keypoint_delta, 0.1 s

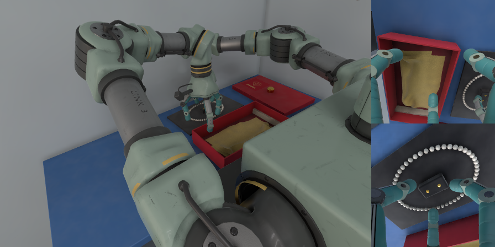R 39 485 809, 0 100 0, 92 0 -40, 58, tips 0 -37 147, 32 18 147, -32 19 147. L 25 413 586, 2 100 -7, -94 4 33, 100, tips 0 58 146, 50 -29 147, -50 -29 146. Base. Camera 539, -5 59 81, 100 9 0

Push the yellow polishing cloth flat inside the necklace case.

R500500500496500502504500498t500500501i501500500m500500500 L551512530495499460517498532t500500500i501500500m500500500 B500500500
